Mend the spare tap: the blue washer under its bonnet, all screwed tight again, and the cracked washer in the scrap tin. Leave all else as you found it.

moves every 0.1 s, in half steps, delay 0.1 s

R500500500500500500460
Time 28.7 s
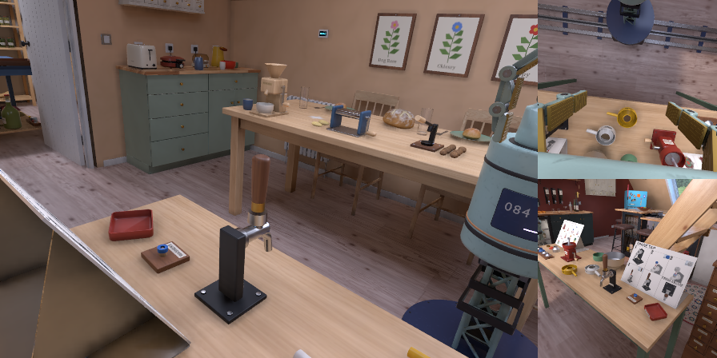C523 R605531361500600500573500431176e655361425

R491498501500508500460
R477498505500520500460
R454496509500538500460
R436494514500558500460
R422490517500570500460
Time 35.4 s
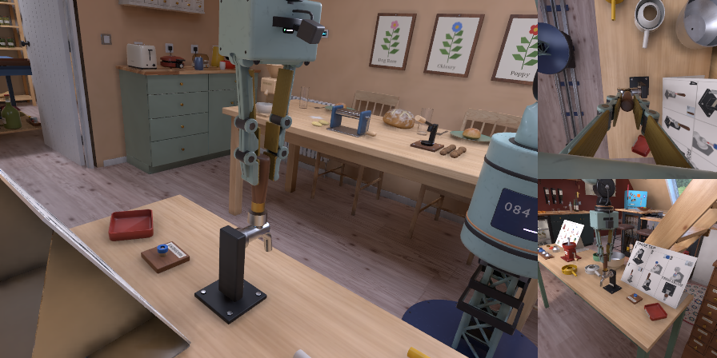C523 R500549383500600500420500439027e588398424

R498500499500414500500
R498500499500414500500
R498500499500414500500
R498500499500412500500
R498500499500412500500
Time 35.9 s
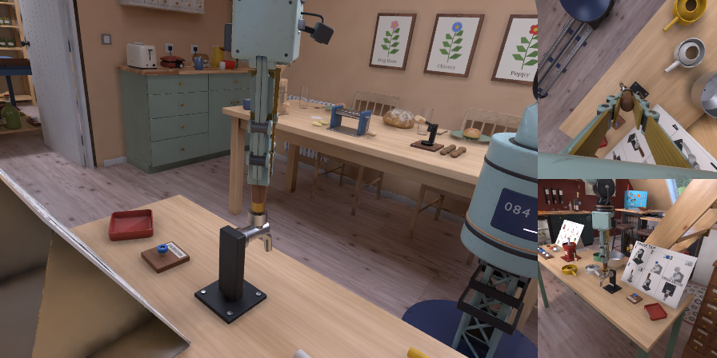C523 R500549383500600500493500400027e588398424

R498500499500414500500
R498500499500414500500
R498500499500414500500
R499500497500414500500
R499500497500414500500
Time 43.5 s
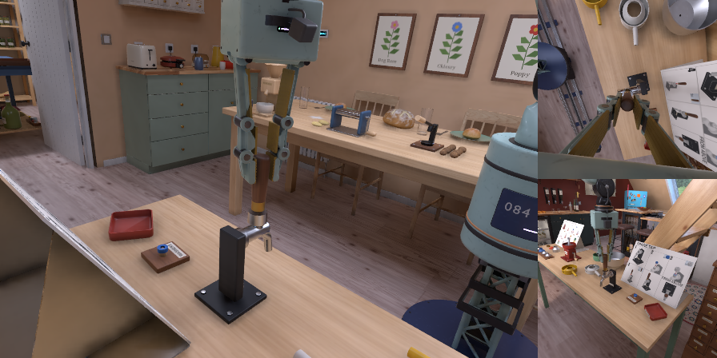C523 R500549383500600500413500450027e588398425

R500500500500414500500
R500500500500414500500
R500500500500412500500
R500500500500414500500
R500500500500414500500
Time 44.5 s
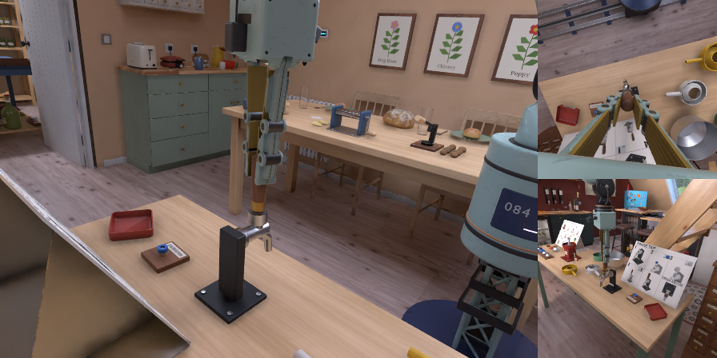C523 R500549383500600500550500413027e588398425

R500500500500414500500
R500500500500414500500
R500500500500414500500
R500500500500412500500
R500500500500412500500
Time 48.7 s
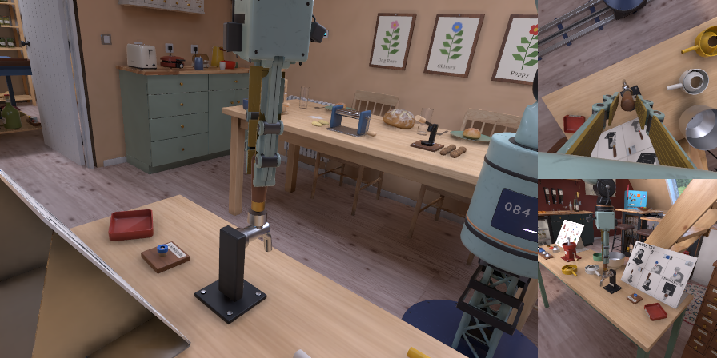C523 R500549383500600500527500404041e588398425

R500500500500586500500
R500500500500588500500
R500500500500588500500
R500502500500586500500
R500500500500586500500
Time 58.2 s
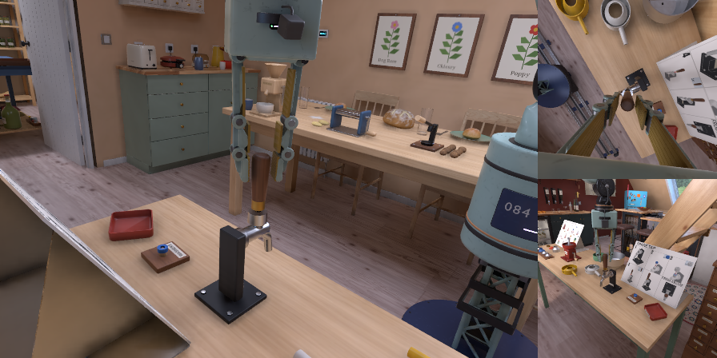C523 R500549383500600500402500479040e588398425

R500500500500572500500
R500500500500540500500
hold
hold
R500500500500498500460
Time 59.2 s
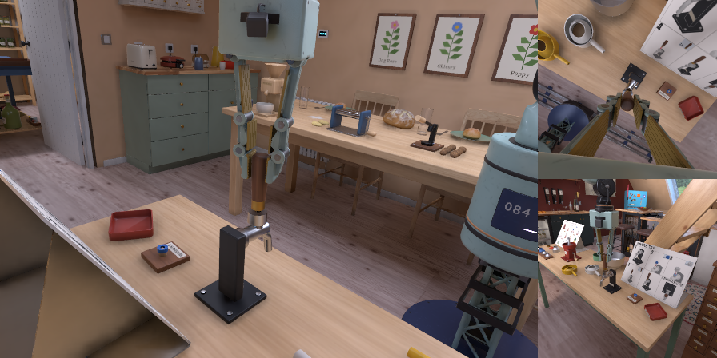C523 R500549383500600500406500533027e588398425

R500500500500488500500
R500500500500456500500
R500500500500426500500
R500500500500414500500
R500500500500414500500
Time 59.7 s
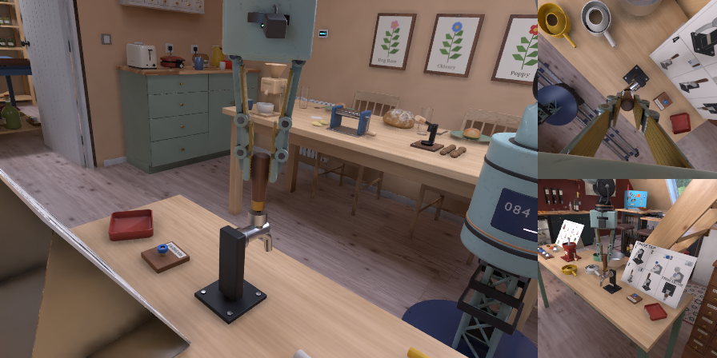C523 R500549383500600500400500497027e588398425

R500500500500414500500
R500500500500414500500
R500500500500414500500
R500500500500414500500
R500500500500412500500
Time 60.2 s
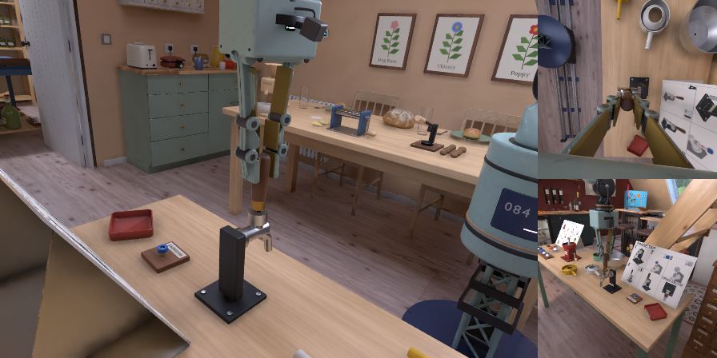C523 R500549383500600500425500434027e588398425

R500500500500412500500
R500500500500414500500
R500500500500414500500
R500500500500414500500
R500500500500414500500
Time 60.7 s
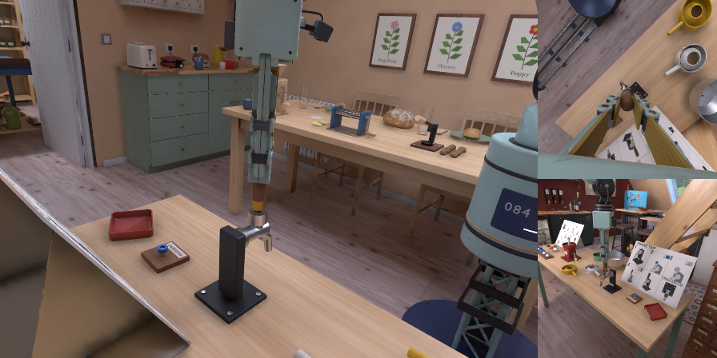C523 R500549383500600500502500400027e588398425

R500500500500414500500
R500500500500412500500
R500500500500412500500
R500500500500414500500
R500500500500414500500
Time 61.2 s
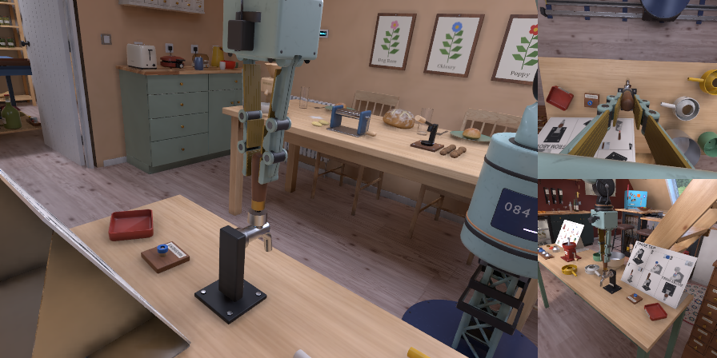C523 R500548383500600500572500431027e588398425

R500500500500414500500
R500500500500414500500
R500500500500414500500
R500500500500414500500
R500500500500412500500
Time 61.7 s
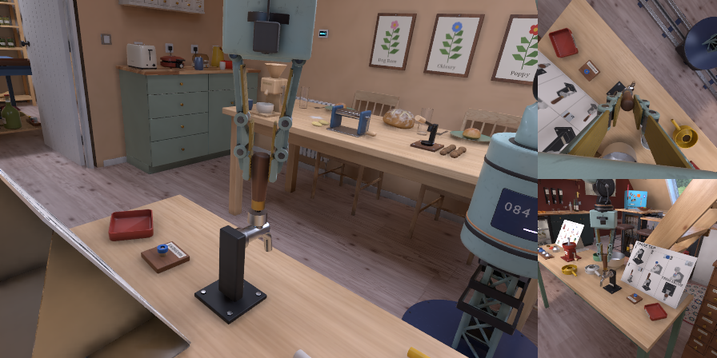C523 R500548383500600500600500501027e588398425

R500500500500412500500
R500500500500414500500
R500500500502414501500
R500500500500414500500
R500500500500414500500
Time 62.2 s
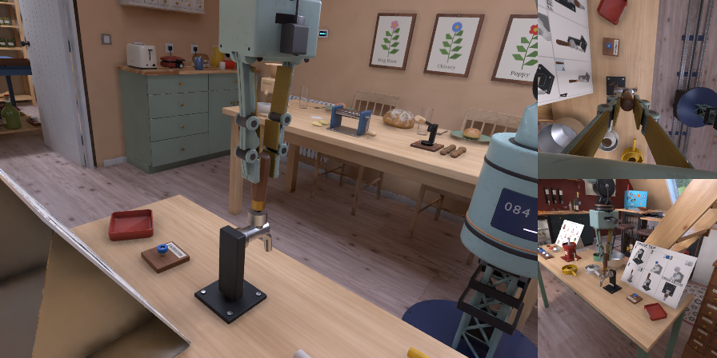C523 R500548383500600500575500566027e588398425

R500500500500414500500
R500500500500414500500
R500500500500416500500
R500500500500440500500
hold
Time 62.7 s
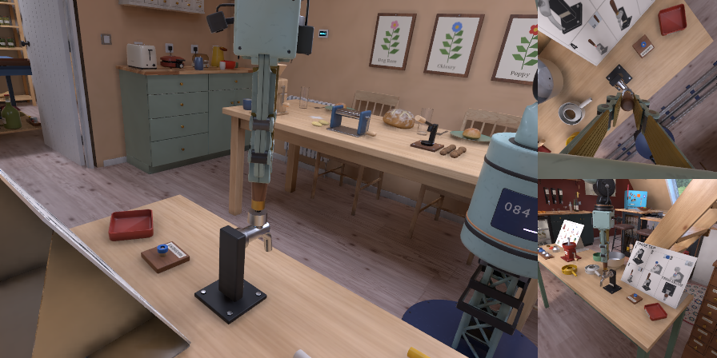C523 R500548383500600500502500600027e588398425

hold
hold
R500500500500500500513
hold
hold
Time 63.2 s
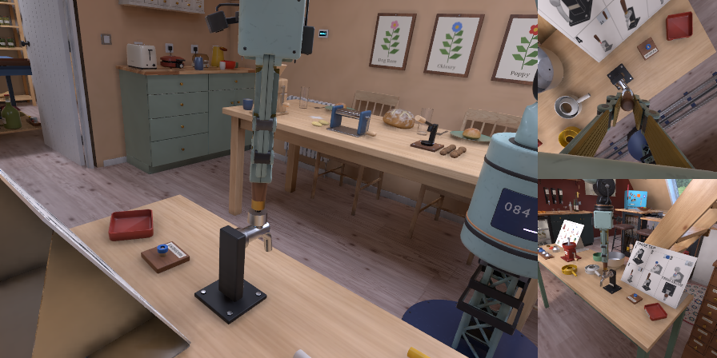C523 R500548383500600500497500600031e588398425

hold
R500500500500514500500
R500500500500546500500
R500500500500572500500
R500500500500586500500
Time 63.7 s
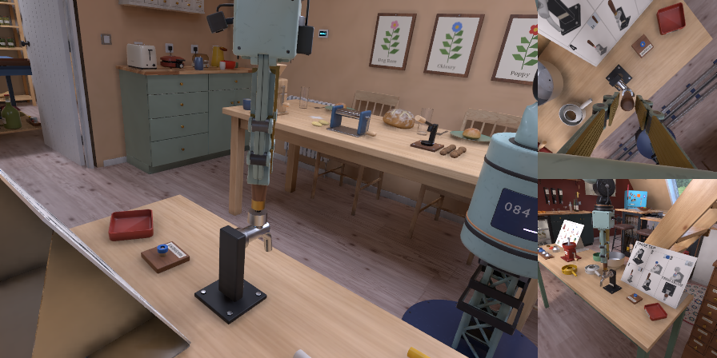C523 R500548383500600500517500598040e588398425

R500500500500588500500
R500500500500588500500
R500500500500586500500
R500500500500586500500
R500500500500586500500
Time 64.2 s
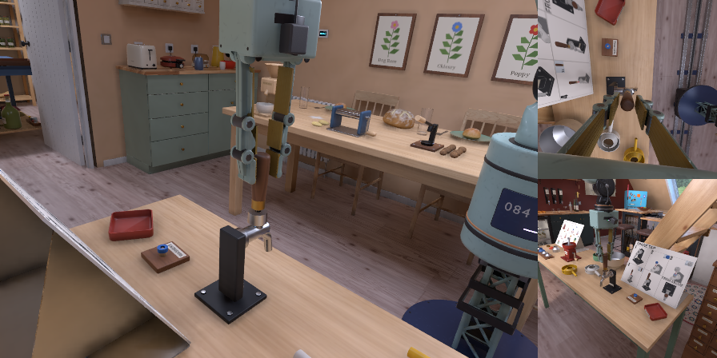C523 R500548383500600500577500564040e588398425

R500500500500586500500
R500500500500586500500
R500500500500586500500
R500500500500588500500
R500500500500588500500
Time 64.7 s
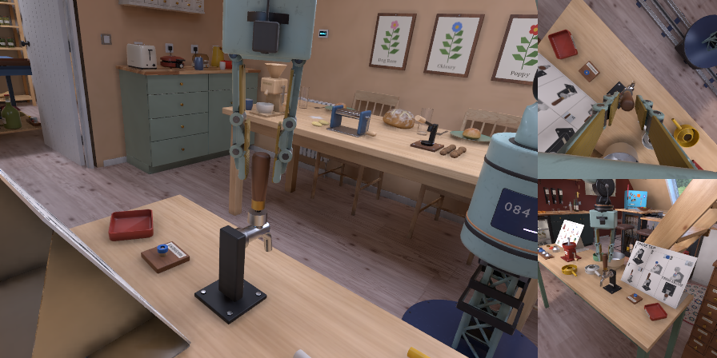C523 R500548383500600500599500483040e588398425

R500500500501586498500
R500500500501586498500
R500500500500586500500
R500500500500586500500
R500500500500586500500
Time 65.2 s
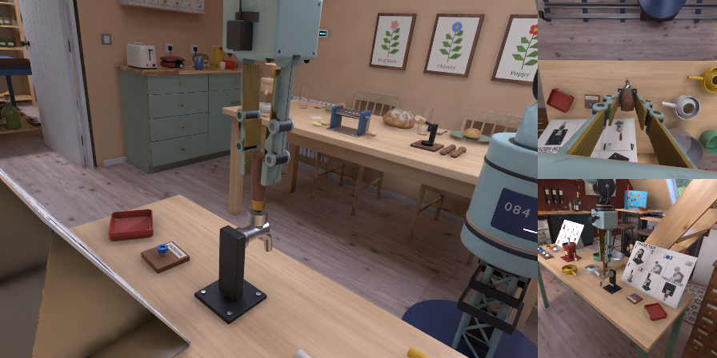C523 R500548383500600500558500418040e588398425

R498500499500586500500
R500500500500586500500
R500500500500588500500
R500500500500588500500
R500500500500586500500
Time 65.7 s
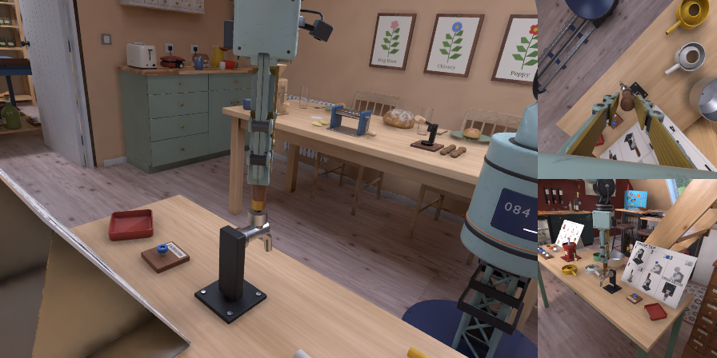C523 R500549383500600500483500401040e588398425

R500500500500586500500
R500500500500586500500
R500500500500588500500
R500500500500586500500
R500500500500586500500
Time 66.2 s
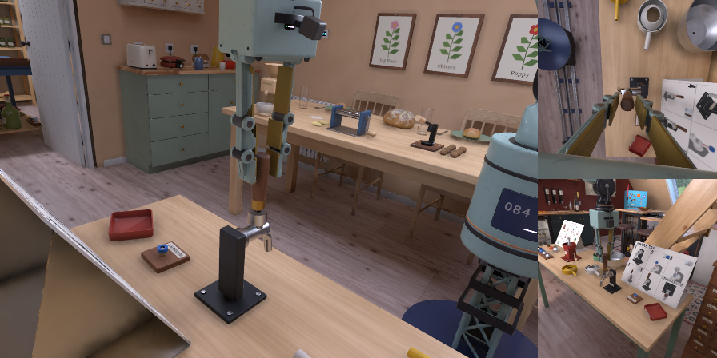C523 R500548383500600500423500436040e588398425

R500500500500586500500
R500498500500586500500
R500500500500578500500
R500500500500550500500
hold
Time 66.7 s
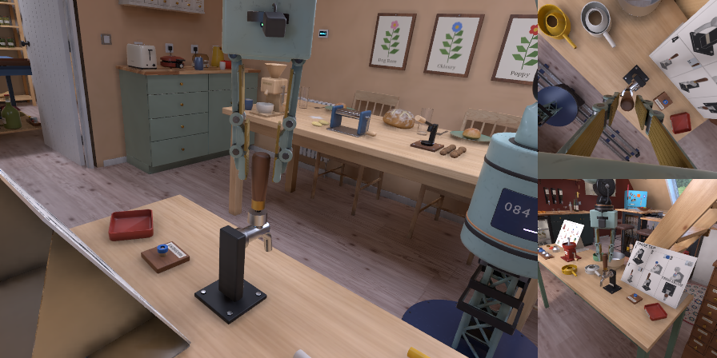C523 R500548383500600500401500512040e588398425

hold
R500500500500498500460
hold
hold
hold
hold
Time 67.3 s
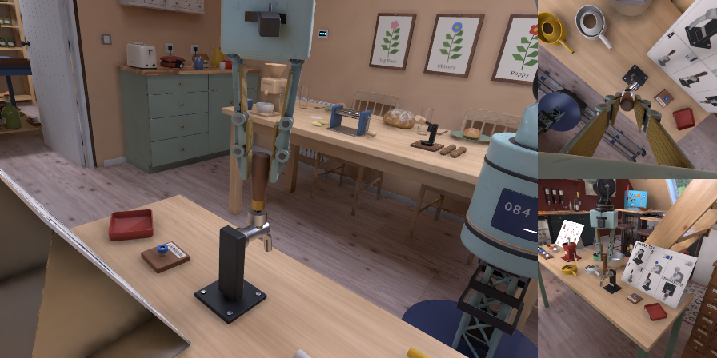C523 R500548383500600500401500514028e588398425

hold
R500500500500492500500
R500500500500462500500
R500500500500432500500
R500500500500416500500
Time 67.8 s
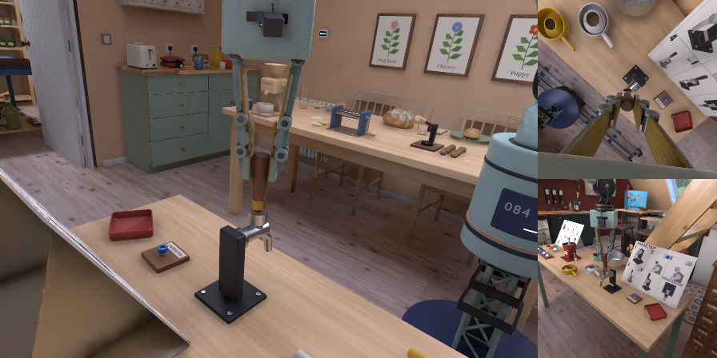C523 R500548383500600500400500504027e588398425

R500500500500414500500
R500500500500412500500
R500500500500414500500
R500500500500414500500
R500500500500414500500
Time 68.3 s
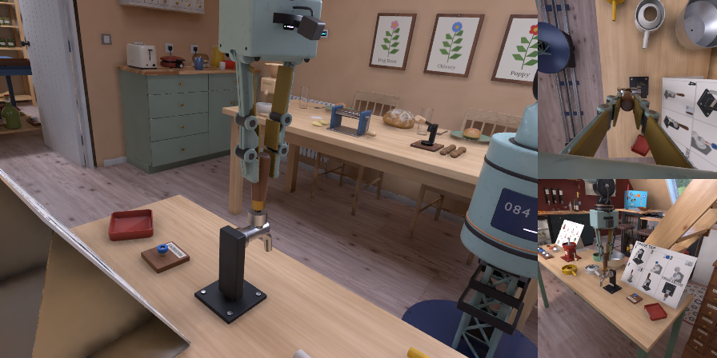C523 R500548383500600500426500433027e588398425

R500500500500412500500
R500500500500412500500
R500500500500414500500
R500500500500414500500
R500500500500414500500
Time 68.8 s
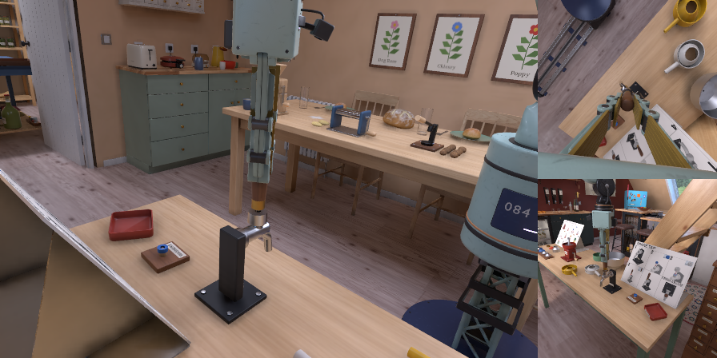C523 R500548383500600500495500400027e588398425

R500500500500414500500
R500500500500414500500
R500500500500414500500
R500500500500414500500
R500500500500412500500
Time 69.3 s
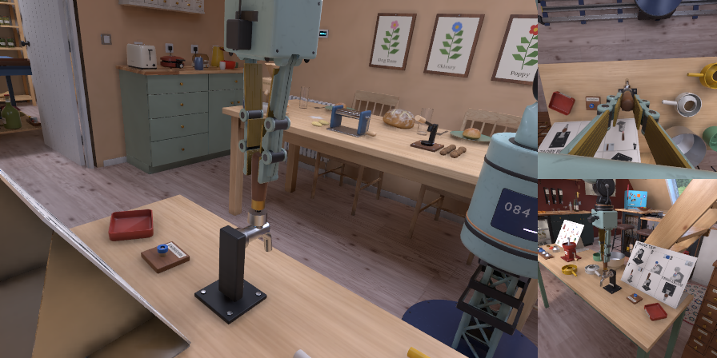C523 R500548383500600500560500420027e588398425

R500500500500412500500
R500500500500414500500
R500500500500414500500
R500500500500414500500
R500500500500414500500
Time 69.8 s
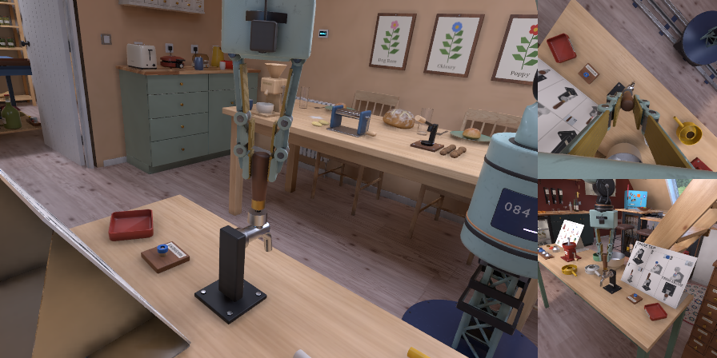C523 R500548383500600500600500494027e588398425

R500500500500414500500
R500500500500414500500
R500500500500414500500
R500500500500412500500
R500500500500412500500
